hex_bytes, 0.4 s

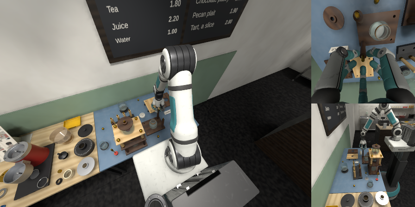R 24 775 543, 0 100 0, -81 0 58, 37, tips 0 -27 147, 25 -8 146, 15 21 147, -16 22 147, -25 -8 147. Base. Head -25 52. Camera 972, 0 79 62, 100 0 0

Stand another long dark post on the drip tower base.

99B9536BA7DA84A6A4C30800800800800800800800800800800800800800800800800800800800800
